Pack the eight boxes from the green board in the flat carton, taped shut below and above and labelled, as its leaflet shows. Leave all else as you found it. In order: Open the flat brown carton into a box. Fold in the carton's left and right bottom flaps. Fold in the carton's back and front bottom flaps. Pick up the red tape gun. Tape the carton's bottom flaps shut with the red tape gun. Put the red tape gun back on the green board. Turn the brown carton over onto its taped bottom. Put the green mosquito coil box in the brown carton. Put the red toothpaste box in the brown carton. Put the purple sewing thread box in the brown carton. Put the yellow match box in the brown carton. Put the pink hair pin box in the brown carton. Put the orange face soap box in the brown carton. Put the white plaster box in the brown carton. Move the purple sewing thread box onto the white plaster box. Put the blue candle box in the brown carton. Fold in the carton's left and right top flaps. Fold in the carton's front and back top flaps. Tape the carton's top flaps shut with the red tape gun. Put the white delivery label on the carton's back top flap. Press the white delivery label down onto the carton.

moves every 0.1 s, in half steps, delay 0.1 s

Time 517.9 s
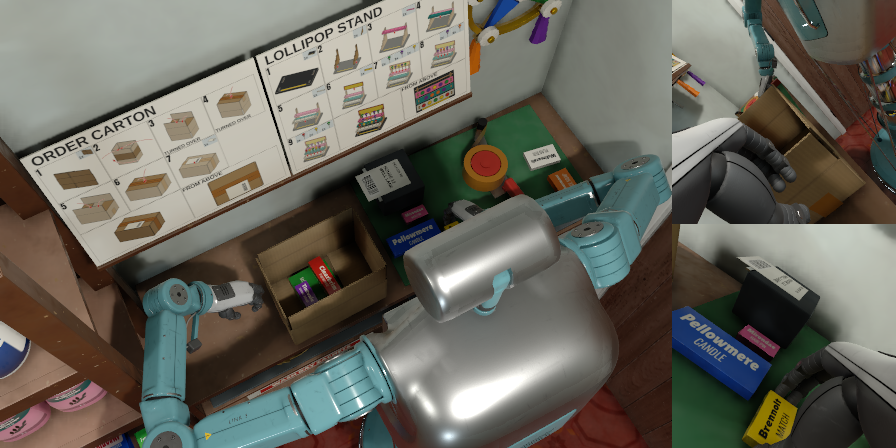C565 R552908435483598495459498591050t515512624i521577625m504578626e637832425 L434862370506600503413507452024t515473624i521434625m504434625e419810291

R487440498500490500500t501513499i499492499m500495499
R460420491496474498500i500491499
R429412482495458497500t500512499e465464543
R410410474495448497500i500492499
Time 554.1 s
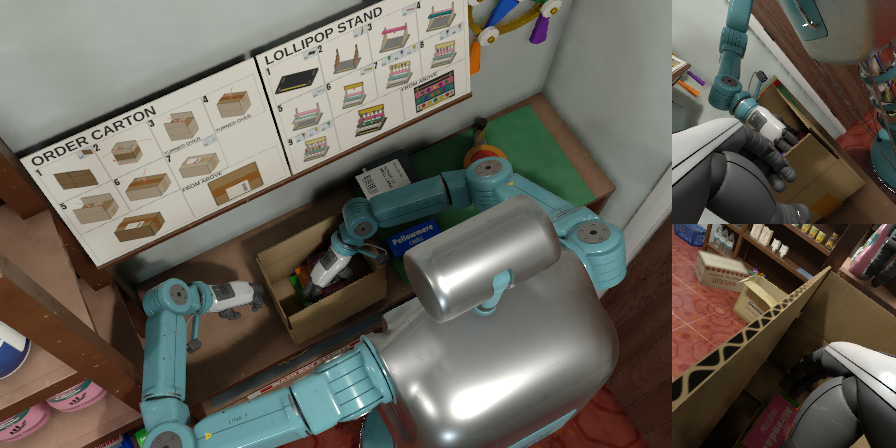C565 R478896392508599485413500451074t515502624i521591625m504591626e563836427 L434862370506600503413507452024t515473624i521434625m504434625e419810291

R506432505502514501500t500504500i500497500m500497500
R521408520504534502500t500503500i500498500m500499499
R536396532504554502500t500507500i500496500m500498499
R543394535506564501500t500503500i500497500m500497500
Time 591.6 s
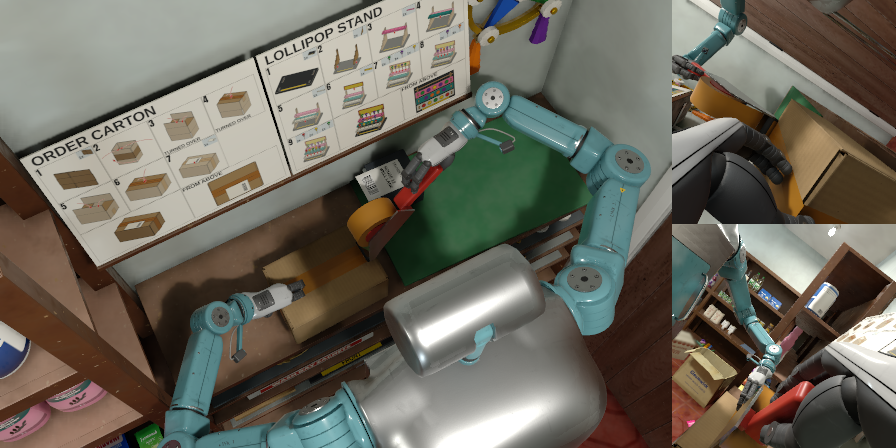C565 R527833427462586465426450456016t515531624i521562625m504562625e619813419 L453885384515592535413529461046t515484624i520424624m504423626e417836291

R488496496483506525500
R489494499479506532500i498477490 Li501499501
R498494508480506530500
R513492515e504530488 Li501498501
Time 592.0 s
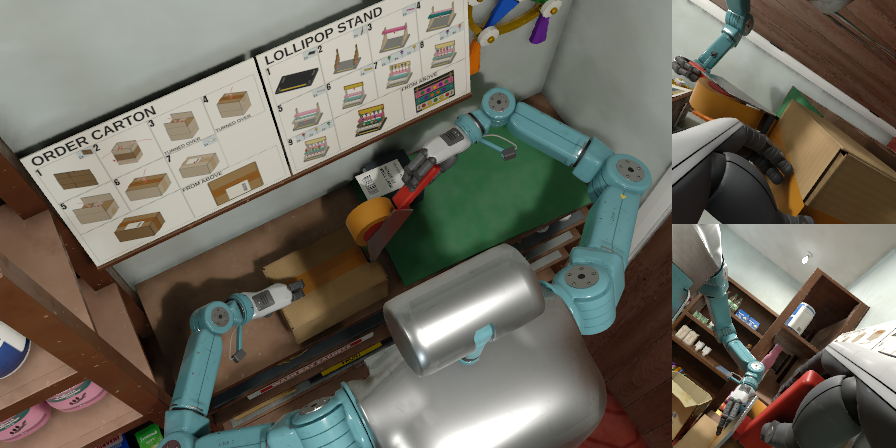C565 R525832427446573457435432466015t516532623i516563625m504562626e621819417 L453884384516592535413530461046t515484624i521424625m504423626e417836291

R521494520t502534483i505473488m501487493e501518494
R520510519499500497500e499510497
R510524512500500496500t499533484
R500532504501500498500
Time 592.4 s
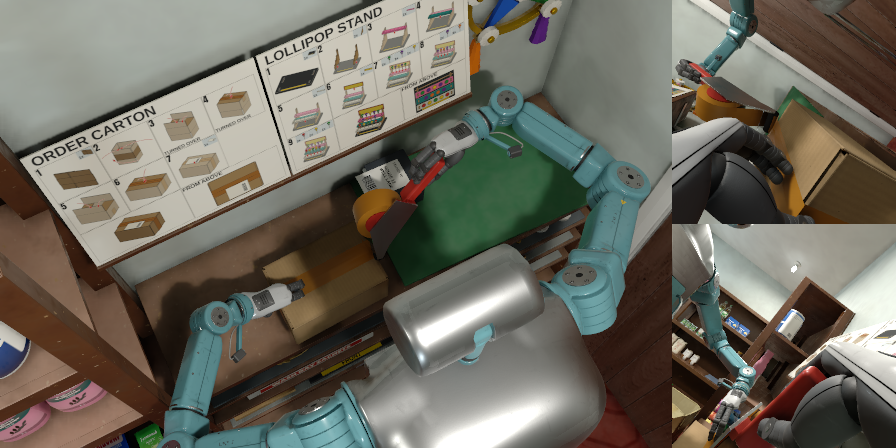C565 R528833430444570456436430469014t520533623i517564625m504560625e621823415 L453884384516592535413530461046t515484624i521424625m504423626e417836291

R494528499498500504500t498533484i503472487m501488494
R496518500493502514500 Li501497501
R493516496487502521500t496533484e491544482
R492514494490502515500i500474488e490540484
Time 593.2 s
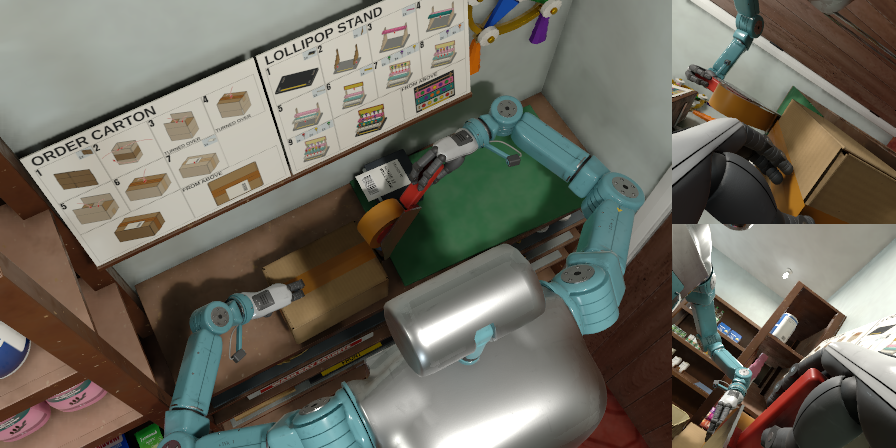C565 R528838430439564454440424473016t513529623i522559624m504561626e620829412 L453884384515592535413529461046t515484624i521423625m504423626e417836291

R507506504493502514500t505538483i500480491 Li501496501
R530520513487506527500e503546472
R546532519482508536500e498568459
R552538517481510538500i496482492e489574454 L504512500
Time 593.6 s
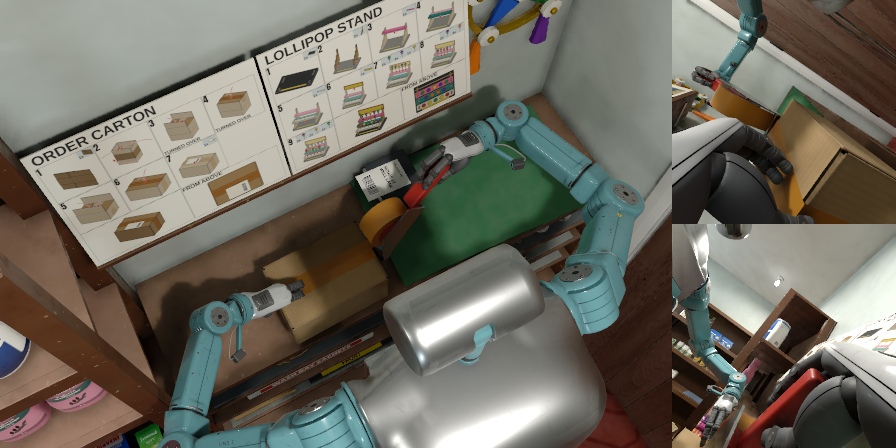C565 R532841432433557452446418479016t513529623i524559624m504561625e620833410 L453884384516592535413530461046t515484624i521423625m504423626e417836291

R549540513481510538500e480568454
R544542511482508536500e471564459
R532534507486506529500t506539483i499481491e470548471
R514516503e479528485
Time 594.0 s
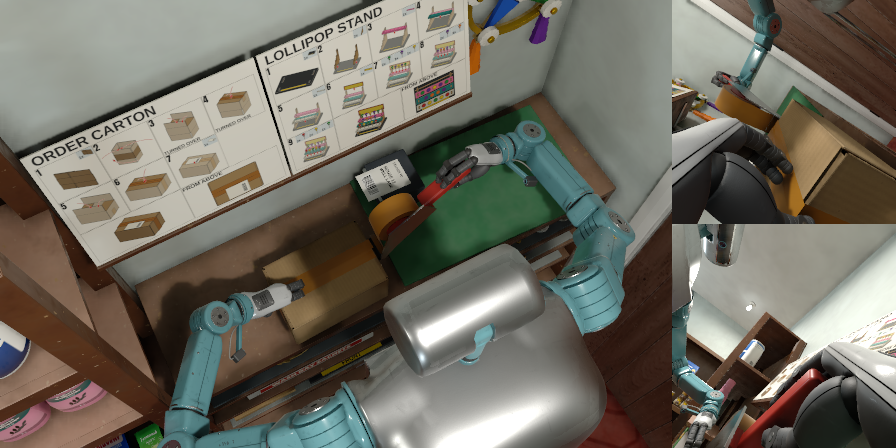C565 R542849435420536452463407491016t512529623i521559624m504560625e618846402 L453884384516592535413530461046t515484624i521423626m504423626e417836291

Re489512495
hold
Li501497500
R496498498t507539483
R495504497
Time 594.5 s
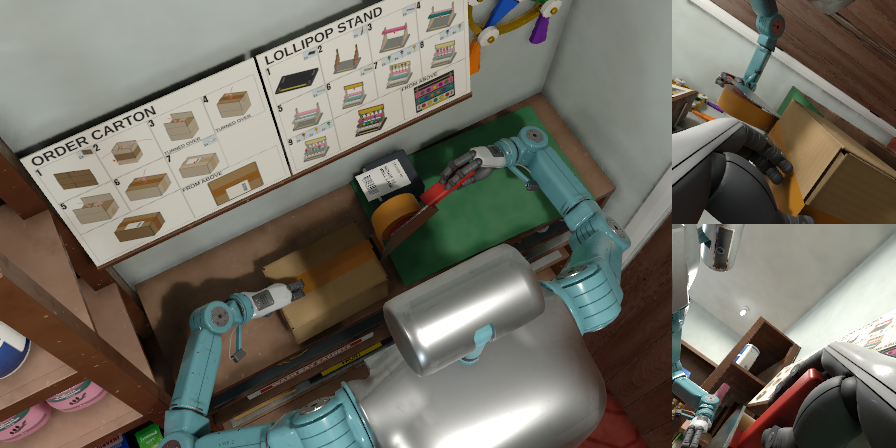C565 R543850435419534452465406493016t513529623i523559624m504560625e617848400 L453884384516592535413530461046t515484624i521422625m504423626e417836291

R491512496
R487518494499498506500e477518493
R486518493501498503500t508539483m501487493e475518492
R480510490501500498500
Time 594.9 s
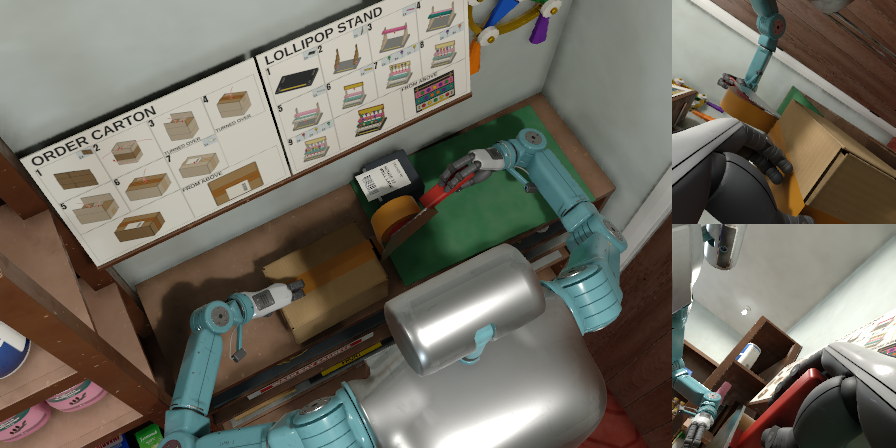C565 R543853435419535452465407492016t513529624i523559624m504560625e615850399 L453884384516592535413529461046t515484624i521423625m504423626e417836291

R475498487503500495500
R464480482506498487500
R452466476509498482500t509539482 Li501498501
R448460474510500480500
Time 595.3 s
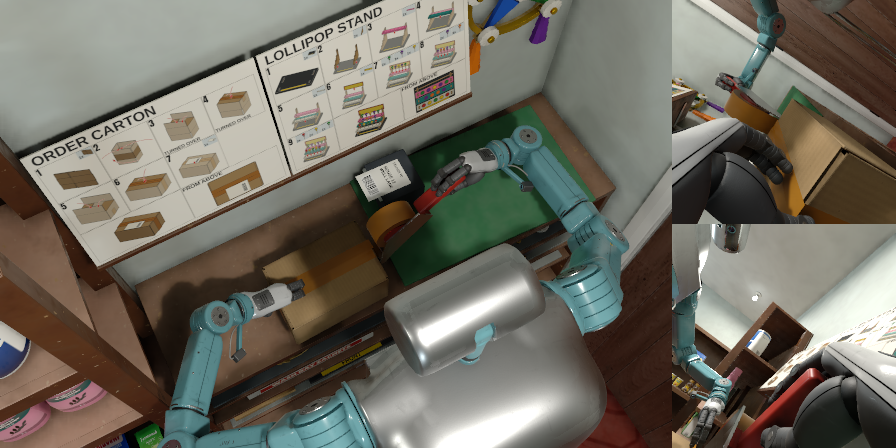C565 R538852432424547455454412486016t513529624i523559624m505560625e616849399 L453885384516592535413529461046t515484624i521422625m504423626e417836291

R449462472509500482500
R452466476508498484500
R455470478507498486500
R471474486509498482500
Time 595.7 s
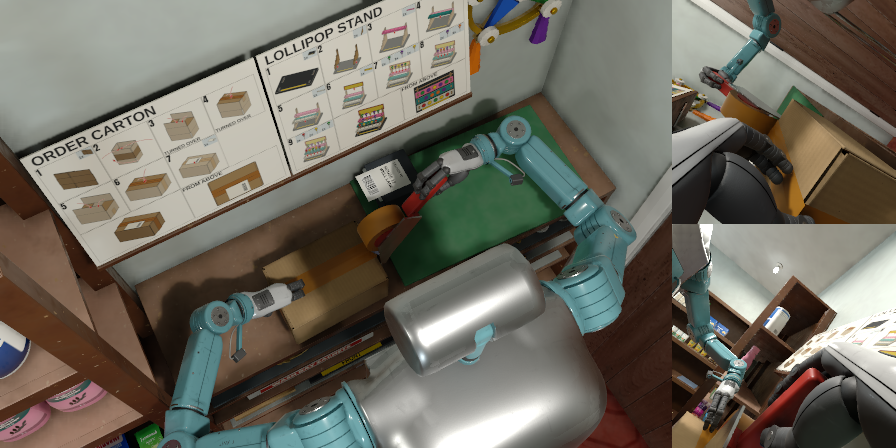C565 R529845428434564460439424478016t514528624i523559624m505560625e619845402 L453884384516592535413529461046t515484624i521423625m504423626e417836291

R490472493512496481500e507466526 Li500498501
R503460499512496486500e510462525
R507448504508498488500
R507442504504500491500
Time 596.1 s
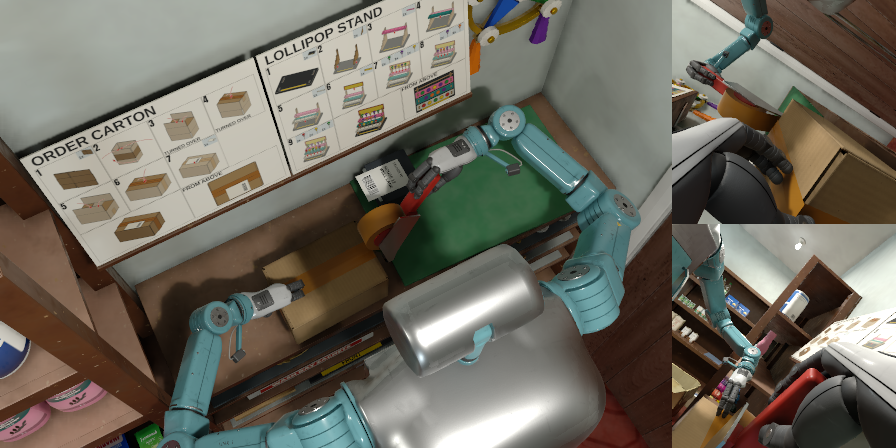C565 R528839427446577465429436470016t516530624i523561625m505560625e620838407 L453884384516592535413530461046t515484624i521422626m504423626e417836291

R507446504503500495500 Li501498500
R505466503
hold
Ri497478491 Li501499500
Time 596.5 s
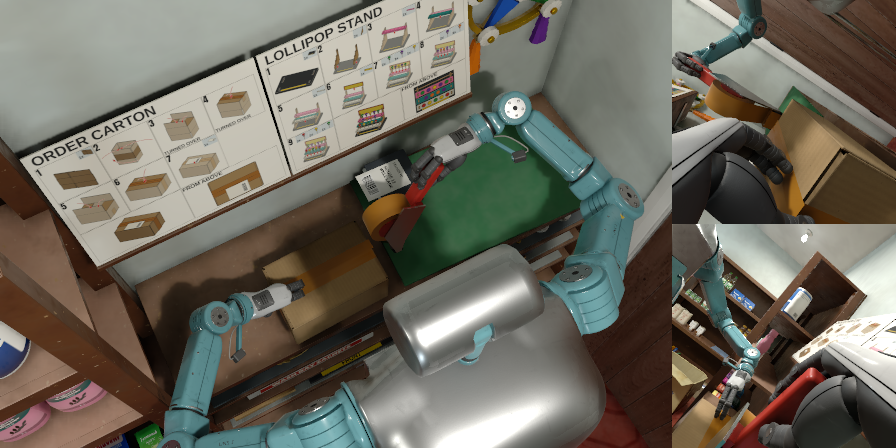C565 R529831427449580467426440468016t517530624i523561625m505560625e620832411 L453884384516592535413530461046t515484624i521422625m504423626e417836291

R499498502
hold
R519488512502500501500
R555472530505498498500
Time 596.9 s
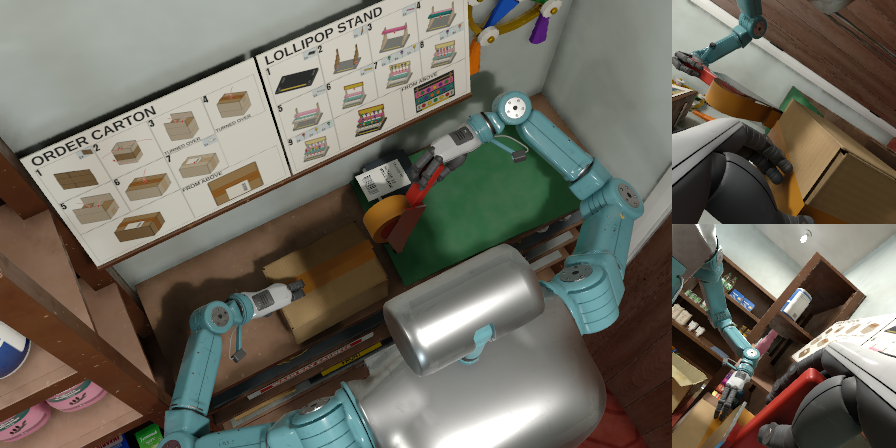C565 R529831427449580467426440469016t517529624i526560625m505561625e620832411 L453885384516592535413530461046t515484624i521422625m504423626e417836291

R587464541512496495500
R597472544515494492500t507539482i494479490m499486493
R599482543518494491500e535458497
R600492541521492490500e534460495 Li501499501
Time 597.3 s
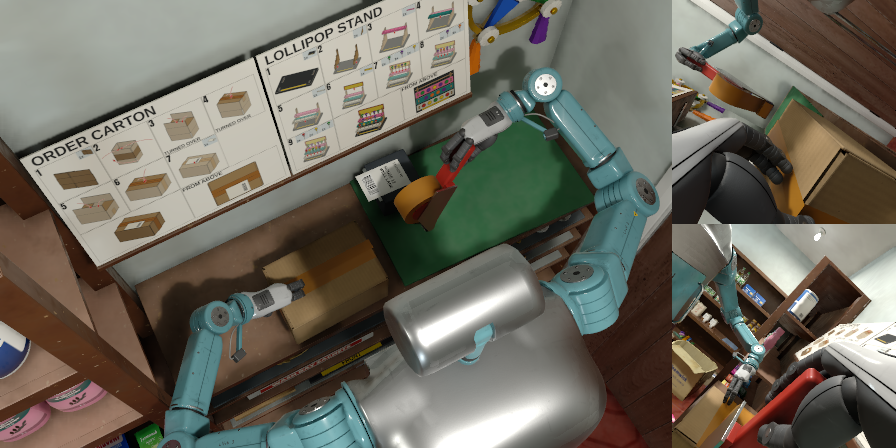C565 R544825435453584473425446462016t517529624i527560625m505561625e625826411 L453885384516592535413530461046t515484624i521422625m504423626e417836291

R600498541522492491500e529464496
R597504547521492488500i491478490 Li500500501
R588514556521492488500
R577528565524494488500
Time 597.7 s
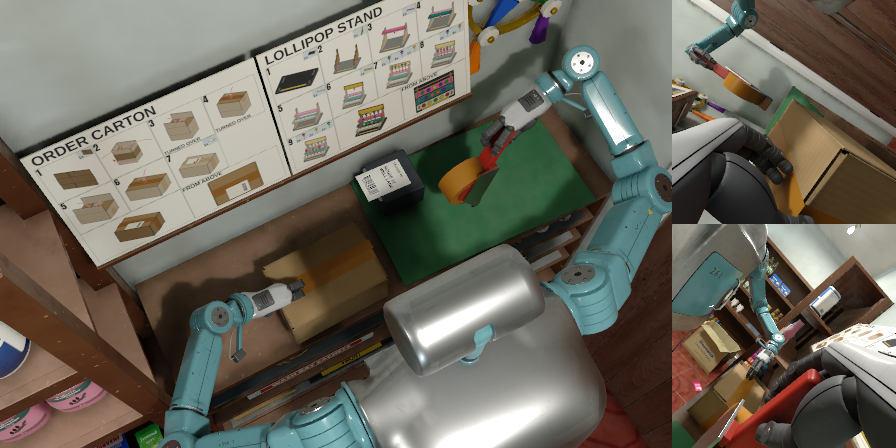C565 R568825446462591486424460449016t519529624i526560625m503560625e631818410 L453884384516592535413530461046t515484624i521423626m504423626e417836291

R566542569524492488500e486478515 Li501499500
R560550573524492488500t502538482i496476488e482474518
R546560559519494489500e484486514
R527574536
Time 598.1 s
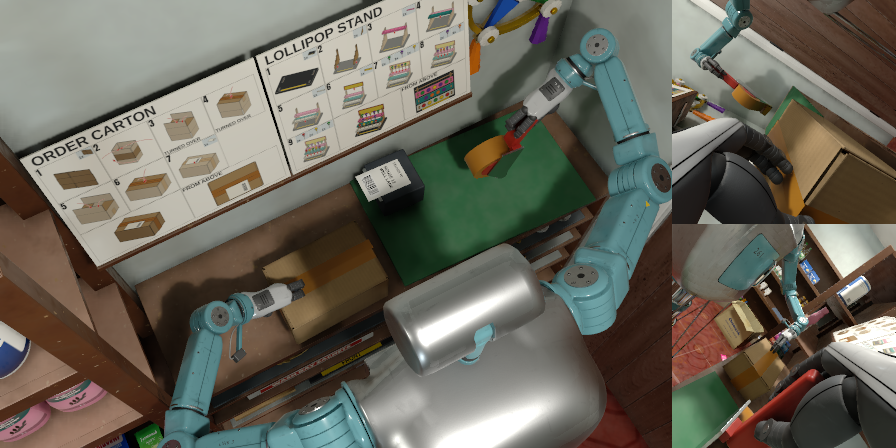C565 R582834461470595500424476440015t521530624i522561625m503558624e629814413 L453884384516592535413530461046t515484624i521423625m504423626e417836291

R510564516
R502532505503500499500t500538482i498476489m502489494
R500506500
hold
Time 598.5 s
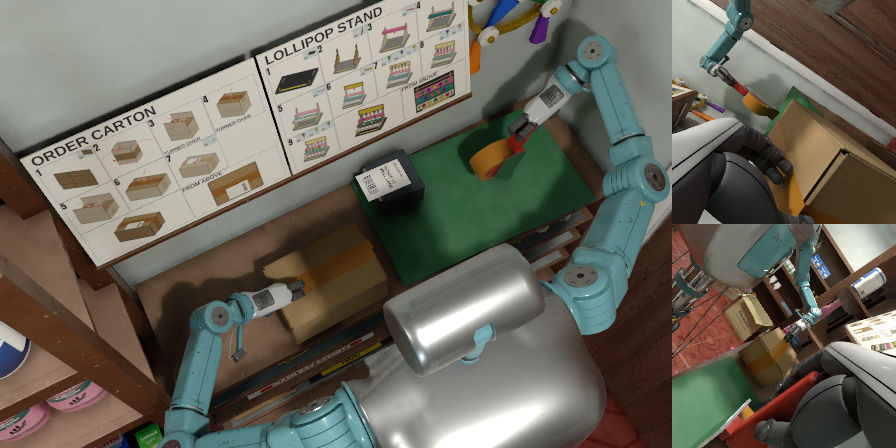C565 R585845464471596502424479439015t521530624i523561625m503558624e627816414 L453884384516592535413530461046t515484624i521423625m504423626e417836291

Rt499538482
R499500502500500500500
R498514499504500497500
R497530496507502495500
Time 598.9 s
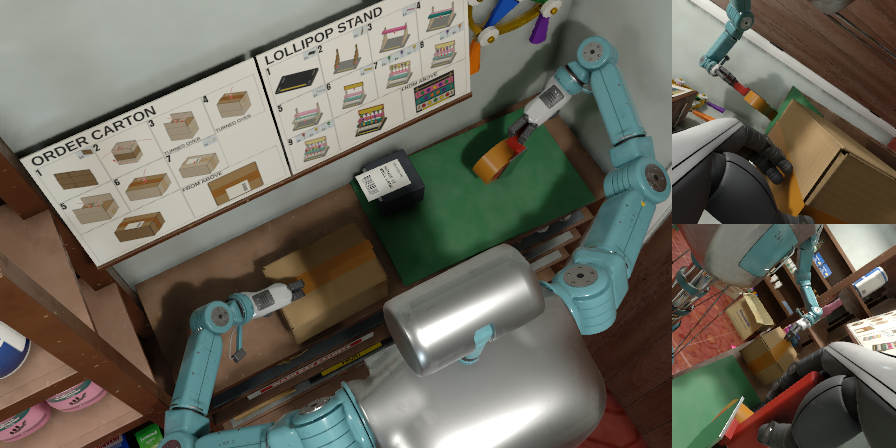C565 R585845464472596503424480439016t517530624i527560625m504562625e627816414 L453884384516592535413530461046t515484624i521423625m504423626e417836291

R504532487514504494500t504538482i493477489m501484492
R513526473520504492500
R530518454515500492500
R542516438508496493500i499477490
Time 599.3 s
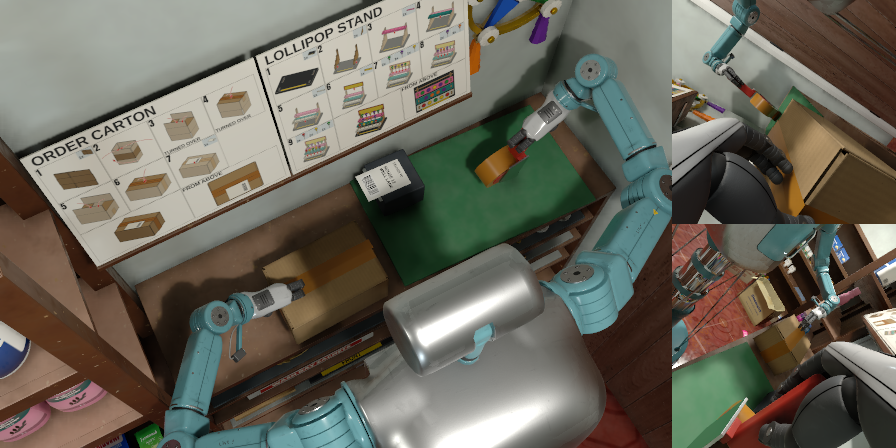C565 R586852461477597512421490439016t516530624i521561625m503561625e635817408 L453884384516592535413530461046t515484624i521423625m504423626e417836291

R552524428504494496500
R557538421505494498500i501478490m502487493
R558556420506492501500 Li500500501
R557572426506492501500e524380461
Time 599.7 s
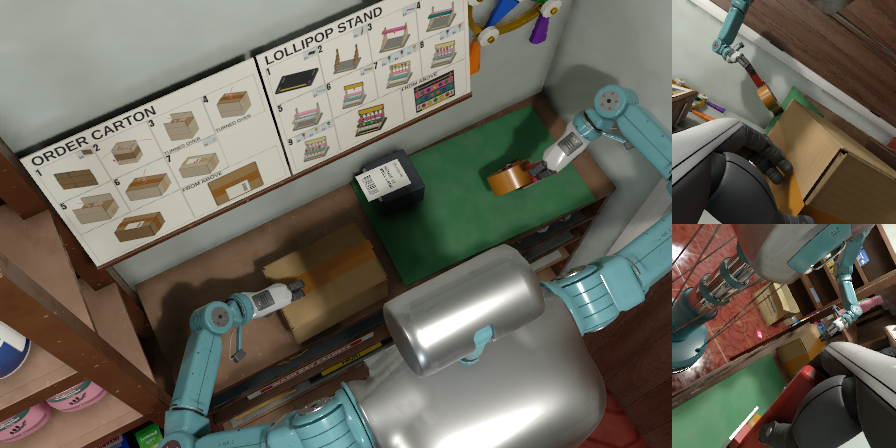C565 R596856447481596518423496436015t517530624i517561625m504559624e651805394 L453885384516592535413530461046t515484624i521422625m504423626e417836291

R554588437506494501500t503536483m500488495e509436478
R547600452504496500500e504484488 Li501501500
R530610475504498500500
R508606497501498503500 Li502501500
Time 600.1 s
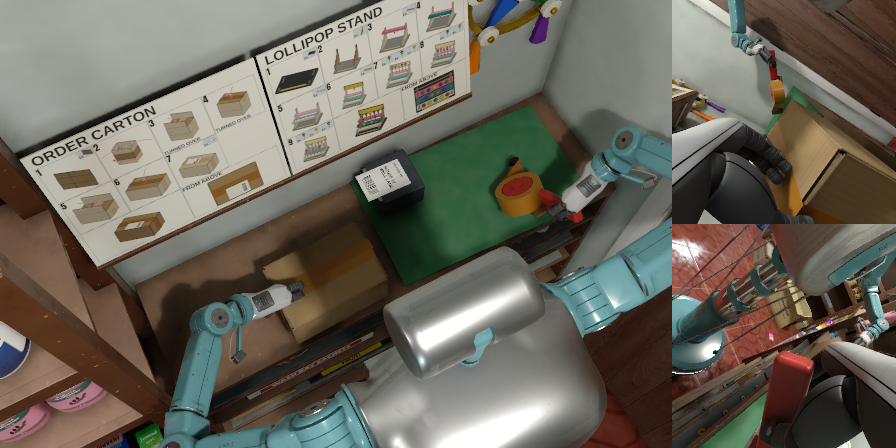C565 R607871432480595523426500432015t517532623i519563625m506561624e655786387 L453885384515592536413530461046t515484624i520422626m504423626e417836291

R481584533499498502500
R459570560t504535483i501475489m499486494
R445554578
R443544579 Li501501500
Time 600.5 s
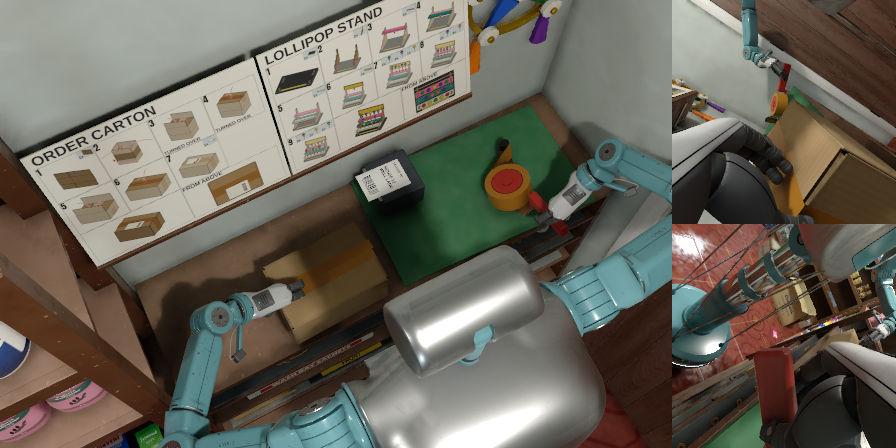C565 R603891438478595523427500431015t517532623i518564625m505562625e653805391 L453884384516592535413530461046t515484624i521423625m504423626e417836291

R447538570e436590542
R457538559e436566539
R471538539e449546530
R484536519
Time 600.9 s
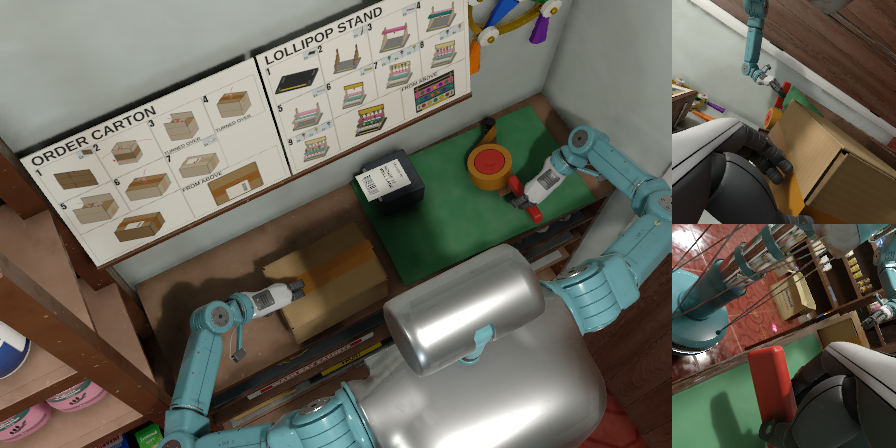C565 R593899452479595523427500431015t518532623i517564625m504561625e641824399 L453884384516592535413530461046t515484624i521423625m504423626e417836291

R493520510
hold
hold
Rt500535484i503474488
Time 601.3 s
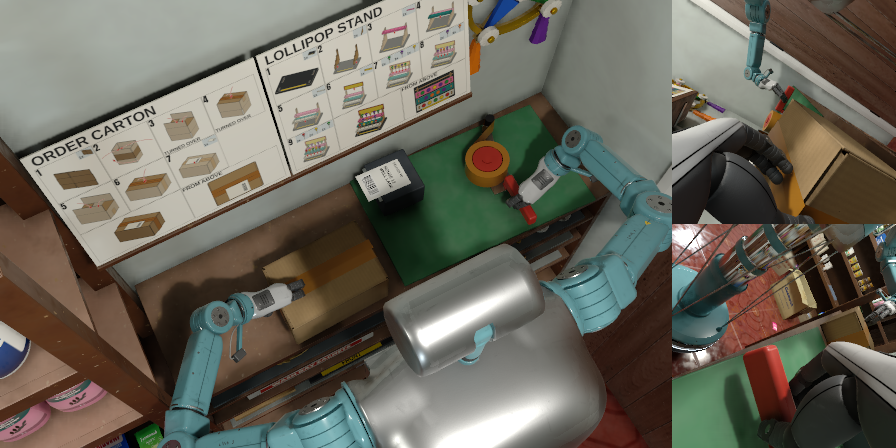C565 R592903453478595523427500431015t519532623i517564625m504560624e637828401 L453884384516592535413530461046t515484624i521423625m504423626e417836291

hold
R500502500t499518494i502486496m500494498 L503502499t500502500i501498500m500498499
Rt501500500i501500500m500499500 L503486499496496503500i501498501
R500484500t501500500i501501500m500501500 L504478497495486502500i501497501m500498500
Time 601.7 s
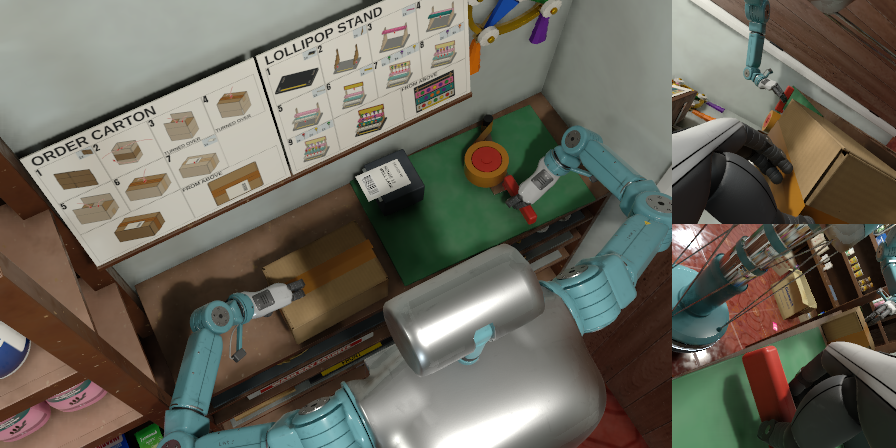C565 R592903453479595523427500431016t519531624i517564625m504560624e637828401 L453884384515593534413529461047t515485624i522422625m504422625e417836291

R503450499t500499500i500502500m500502500 L501480494488470501500i499499500
R498432499501500498500t500499499i499502500m500502500 L498488490485458499500t500495500i499506499m500505500
R487434500t500498499i499502500m500502500 L498488490484454496500m500505500
R453454501505504498500t499495500i500505500m500506500 L500488491485454495500t500495500i500506500m500505500
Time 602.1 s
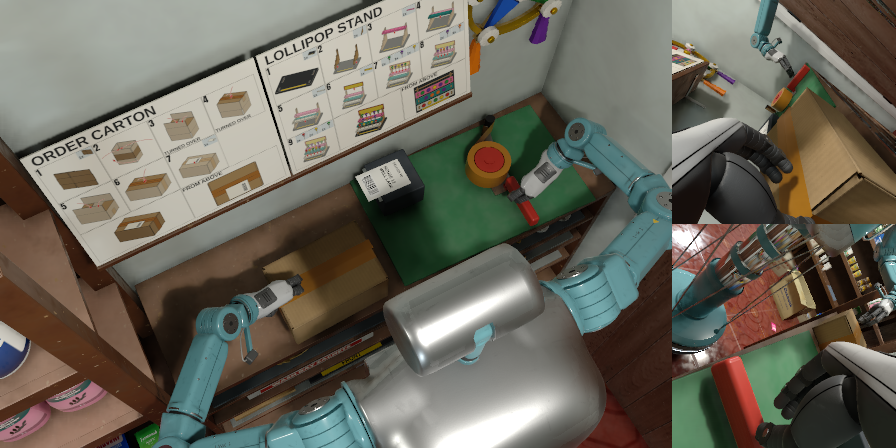C565 R592893453479595523427501431020t520529623i517566626m504563625e640824400 L453881383508595529425525439045t515484624i521423625m504423625e415831288

R406478500513508496500t497490501i502509500m500511500 L498490495486454493500t500496500i500505500m500505500
R376488498519510494500i502507500 L498490495487454491500t500496500
R362486498521510493500t497494501m500507501 L497490492487454489500t499500500i500501500m500501500
R360484499521510493500i503501500 L497490492487454489500t500494499i500504499m500502499
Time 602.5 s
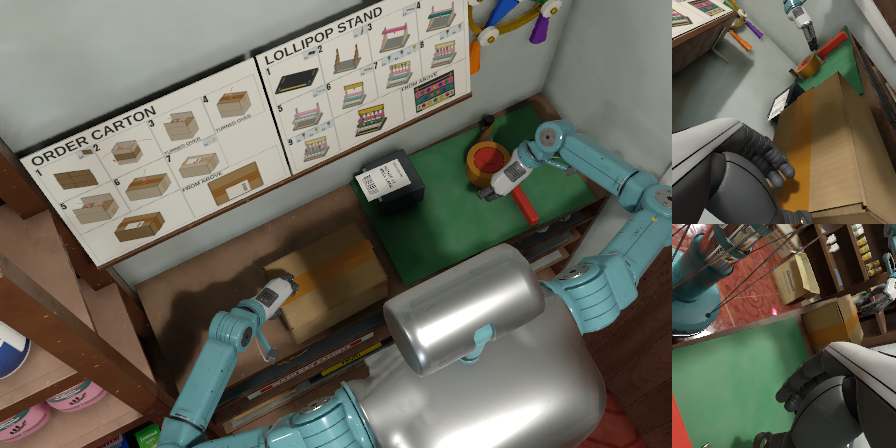C565 R571888454485593534424511436038t517520624i518574626m504573625e639823402 L452878381505598521450520416034t515479624i521429625m504429625e414828284

R360484497520510492500e436528537 L496490491487454489500t500499500i500501500m500501500
R362484498520512492500t499500500e421528541 L496490491488454487500t500496500i500503500m500502500
R361484500520512492500e406530540 L496490491491454487500t501491498i500506499m500504499
R361486500520512492500 L497490492492454485500t500501500i500499500m500499500
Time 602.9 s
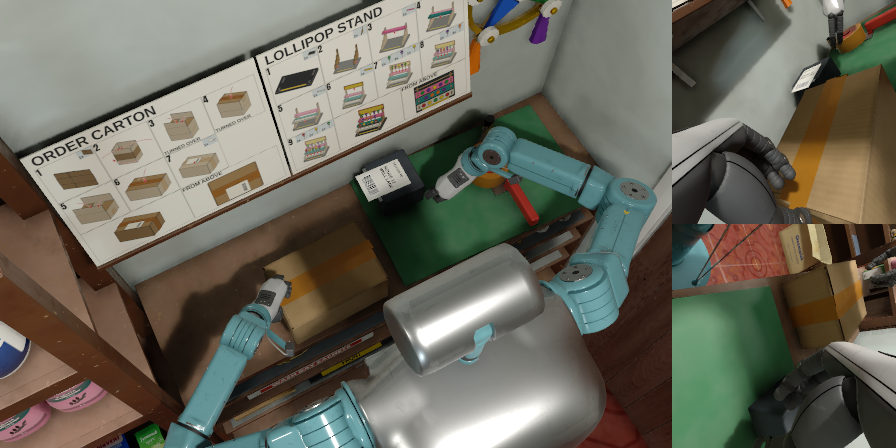C565 R546885454493588547421523444041t516519625i521575626m504575626e626830409 L452876379506599515479516404031t515476624i521431625m504430625e415830282

R361488500519512489500 L497492492493454483500
R363490501519510489500 L496492491495454484500t499505501m500498501
R362492503519510489500 L496492489496454485500
R381508505516510490500 L497490487498456486500
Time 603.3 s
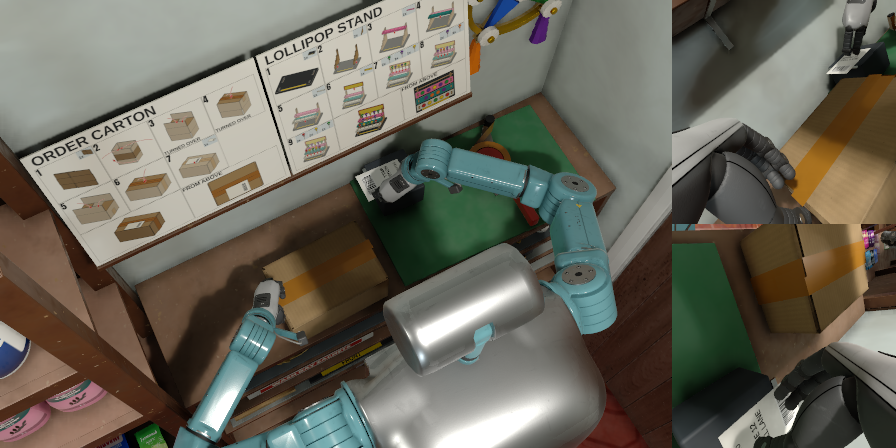C565 R513881454504580560419538455041t515519625i521575626m504575626e600835416 L451874377514598514518511402031t515476624i521430625m504430625e418833280

R414528511513506493500 L496490487498460486500
R452534512506504496500 L496492489499470488500
R482520509
hold
